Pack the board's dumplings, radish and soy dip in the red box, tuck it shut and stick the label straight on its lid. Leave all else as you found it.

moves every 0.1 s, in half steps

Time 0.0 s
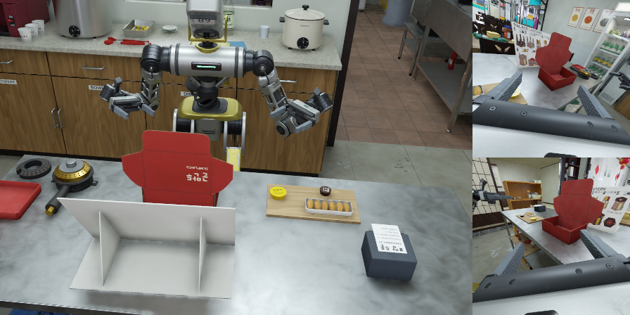C532 R418687614571507430433477430110e405719710 L547676588426507433433492574110e563722671

hold
R501498472504504500500 L491488478504494496500
R503494430510510500500 L475470445510486491500
R503490402514516501500 L464456424515480487500
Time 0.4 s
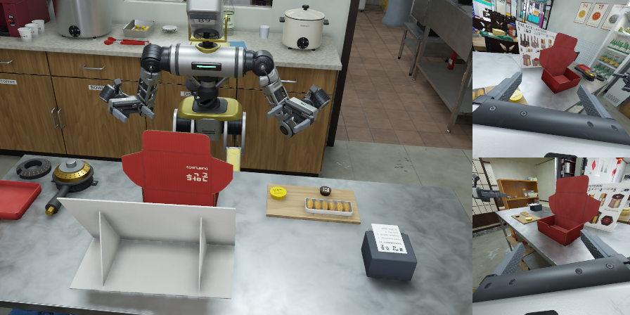C532 R418686604567511427429480432110e400720704 L544672580431514429428492569110e567719667

R503488396514518501500 L462450422515476485500e548456418
R503486396514518501500e451506395 L459446434515474485500e544446412
R503482398516520501500e460500386 L456446450517474485500e542434410
R505472402518522501500e462490378 L457444474517474483500e538424412
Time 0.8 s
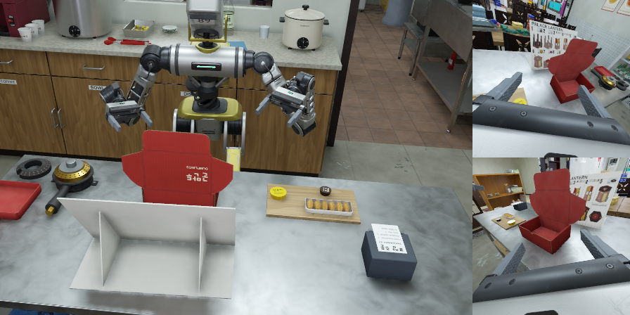C532 R419683582557520420421487440110e389721682 L535661567447530420416494553110e577708648

R506460410520524501500e466478370 L460442500517472483500e530416413
R507442430522526501500e471464364 L461442522517472485500e518406411
R506424456524526501500e475448365 L462444534517474485500e501398408
R507412484522526501500 L474460531513480489500
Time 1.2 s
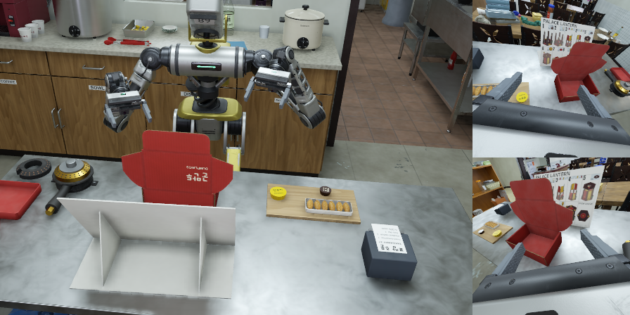C532 R421669569542534416411495454110e382714654 L526649572469545417406500535110e580688629

R507408510520524501500 L489480515506490494500
R509408524518522501500e467396394
R509408528518522501500e454370412
R503430524514516501500e461386444
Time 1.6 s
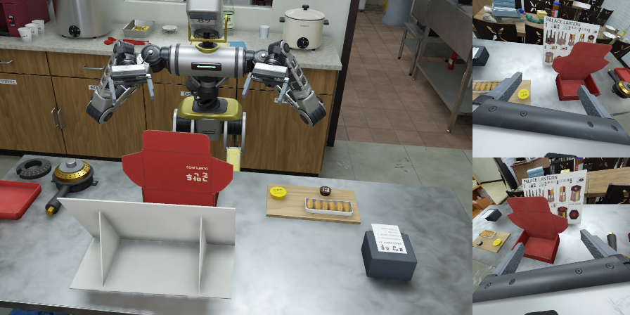C532 R422650574527545415405499470110e375691631 L526647573471547417406500533110e579683624

R499466512506508500500e483442477
R500492502502502498500e496486496
hold
hold
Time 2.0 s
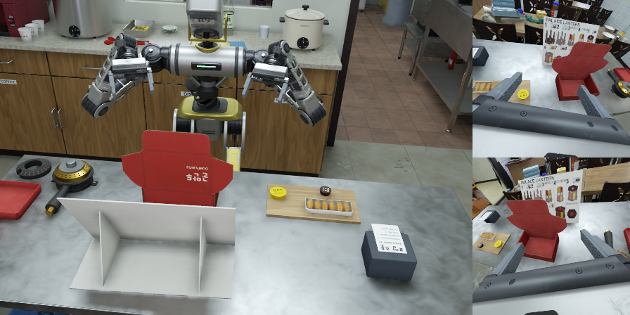C532 R422647575525547415404500472110e372684628 L526647573471547417406500533110e579683624

hold
B500500499
B503500489
B508500471
L496502498 B513499455
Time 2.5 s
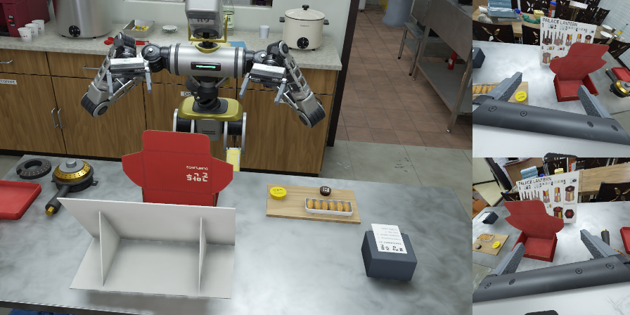C532 R418647576522547414403500475110e370684631 L522647570468547418407500537110e577683619

B515499449
R498500500 B514500453
L500498500 B509500467
L502498500 B503500486
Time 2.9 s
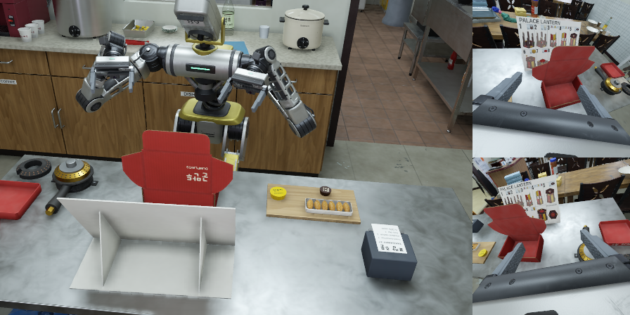C532 R403647579510547412401500488110e363684640 L504648559457547423413500549110e566683601

R502500500 L504498502
L504500502
hold
hold
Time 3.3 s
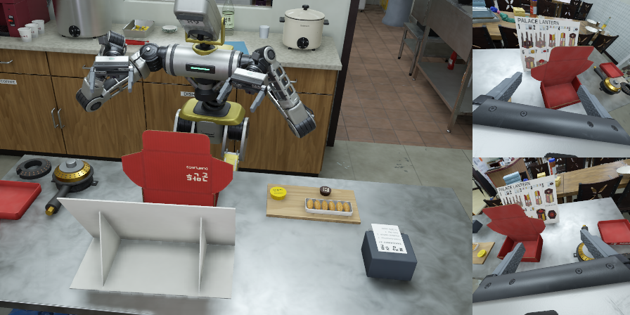C532 R403648579510547412401500489110e363684640 L504648559457547423413500549110e566683601

hold
L504504498500502498495
L520518491507510488500e537490522
L541534484513516479496e560484537
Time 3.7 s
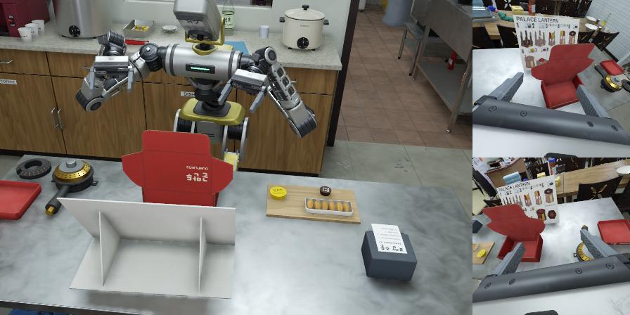C532 R403648579510547412401500489110e363684640 L506649558456550425414503552105e569682603

L553542481515520475500e550488537
L553544481515522473495
L551544478513522473500
L551544478513520473496e539474528
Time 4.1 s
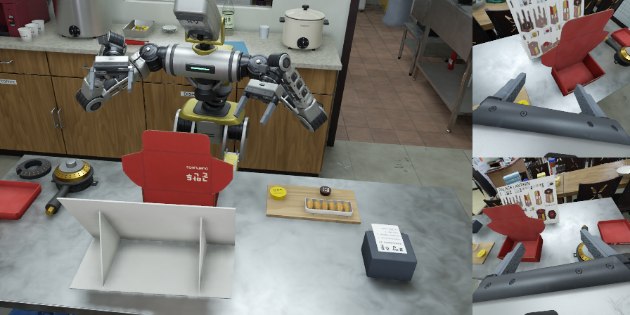C532 R403648579510547412401500489110e363684640 L517658554457566439425512565096e578680609

L553544481515520473500e535470524
L555542481515520473495
L553544481515520471500
L553544481513520471496e516472507
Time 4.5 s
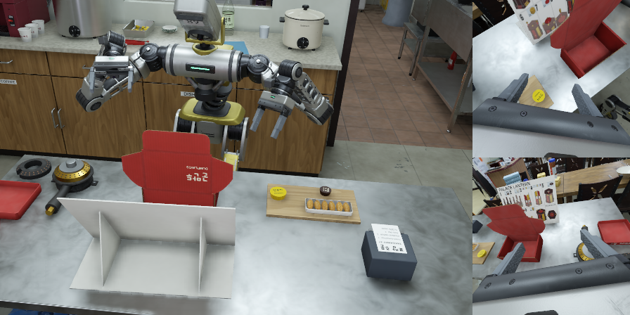C532 R403647579510547412401500489110e363684640 L528668549464581453440518578087e583675612

L555542481513522473500e514472505
L557540479515522473496e506476498
L555542479515520473500e500476492
L557544479513520473500e502480496
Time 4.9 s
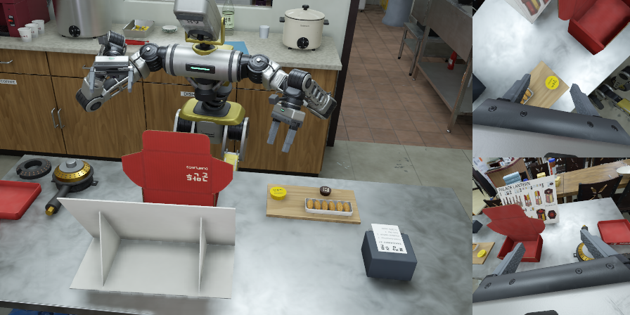C532 R403647579510547412401500489110e363684640 L540677545475591468457520588079e585669612

L561544479513520473500e496488492
L561544477513522473496e491490486
L561544477515522473500e491482484
L563544475515520471500e491482486
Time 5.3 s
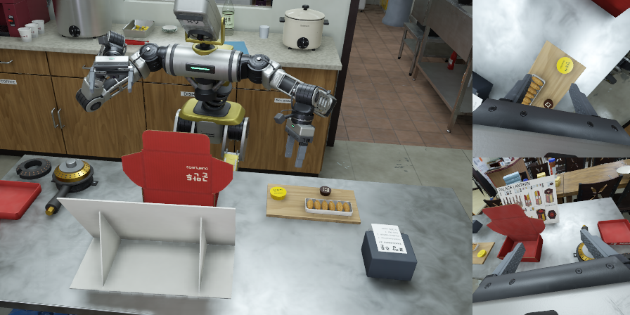C532 R403648579510547412401500489110e363684640 L554687540490598481476516596075e584666610

L567544475513520471500e485494481
L567546473513522473500e481500479
L567546473513522473500
L567546471513522473500
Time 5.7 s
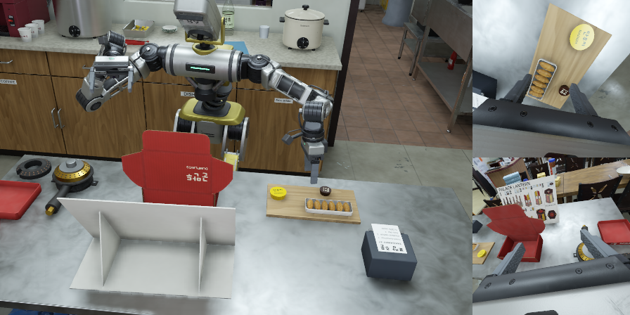C532 R403647579510547412401500489110e363684641 L568697534509599492494509599075e580665606

L567546471513520473500
L563544473513520473500
L541526482507512482500
hold
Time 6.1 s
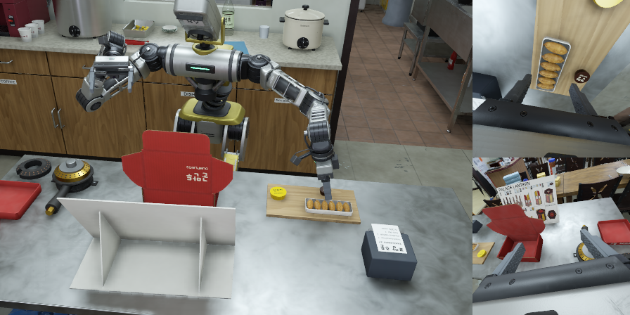C532 R403648579510547412401500489110e363684641 L581706529525597498508500600075e575665601

hold
L498500500500500500500
hold
L500500500
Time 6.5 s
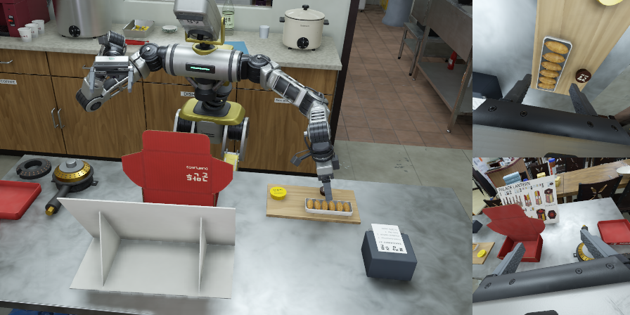C532 R403647579510547412401500489110e363684641 L581705529526597498508500600075e575665601

hold
hold
L506534496500500500497
L514566493500500500495
L512570495
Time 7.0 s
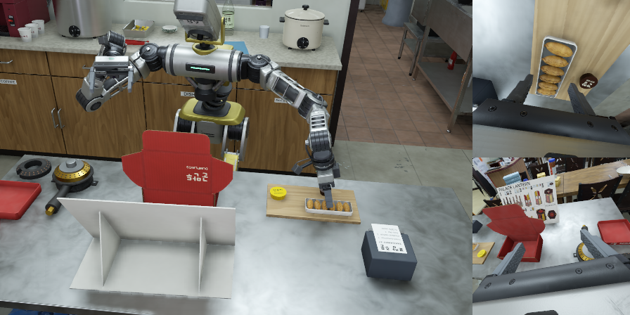C532 R403647579510547412401500489110e363684641 L582712528526597498508500600070e574667601

L506552498
L500534500
L500524500
L500512498
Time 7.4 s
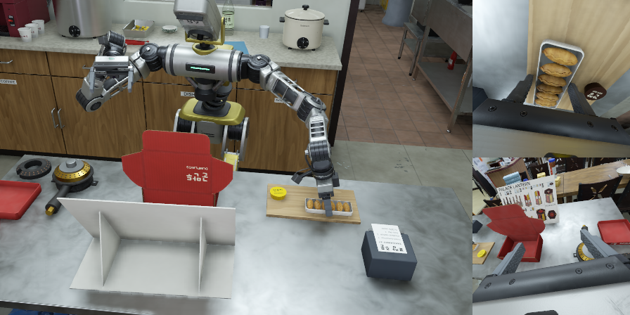C532 R403647579510547412401500489110e363684641 L583721528526597498508500600070e574670601

hold
hold
L500500500500500500480
hold
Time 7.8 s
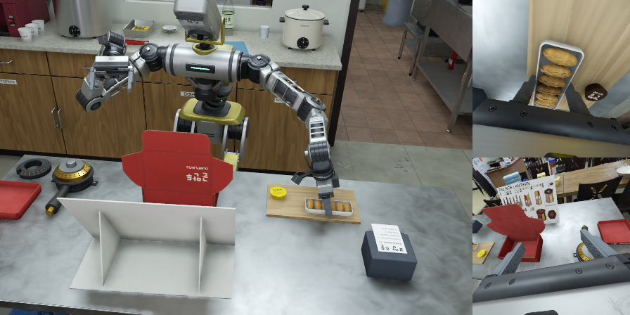C532 R403647579510547412401500489110e363684641 L583722528526597498508500600056e573670601

hold
hold
hold
hold
L488472503
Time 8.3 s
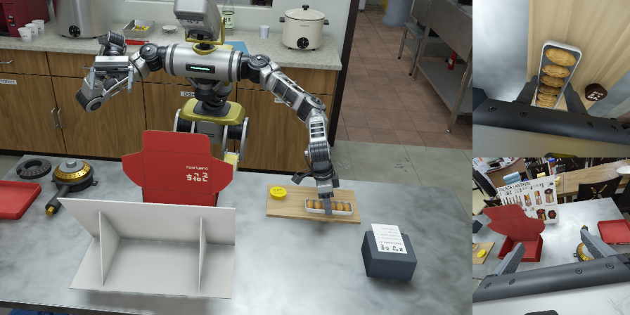C532 R403647579510547412401500489110e363684641 L583722528526597498508500600051e573670601

L470444509
L443428513
L423432518
L407444519
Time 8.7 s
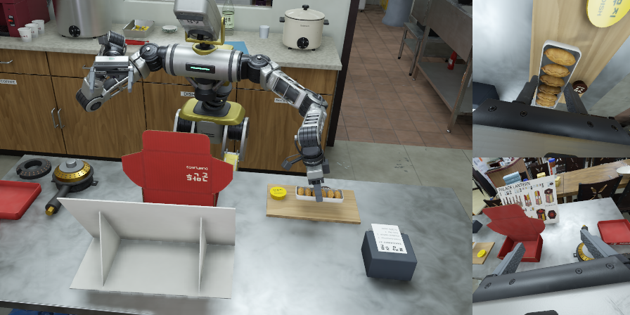C532 R403648579510547412401500489110e363684641 L572709531526597498508500600051e575667601

L399460521
L393472523e485488487
L391482525e483476483
L393486527e479466479
